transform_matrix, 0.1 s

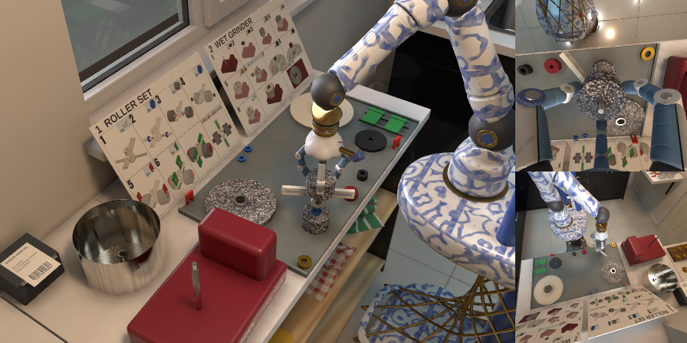R 368 254 1023, -3 1 -100, 58 82 -1, 63, tips 0 -39 143, 35 21 143, -34 20 142. Base. Camera -33 1182 1961, 39 -63 -67, -84 -54 1
matrix: -0.815 0.578 -0.033 0.368 0.578 0.816 0.008 0.254 0.031 -0.012 -0.999 1.023; gripper: 0.063; thumb: 0.000 -0.039 0.143; index: 0.035 0.021 0.143; middle: -0.034 0.020 0.142
base: 0.000 0.000 0.000

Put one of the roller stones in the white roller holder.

matrix: -0.816 0.578 -0.033 0.368 0.578 0.816 0.007 0.254 0.031 -0.014 -0.999 1.024; gripper: 0.048; thumb: 0.000 -0.020 0.137; index: 0.012 0.007 0.134; middle: -0.011 0.008 0.134
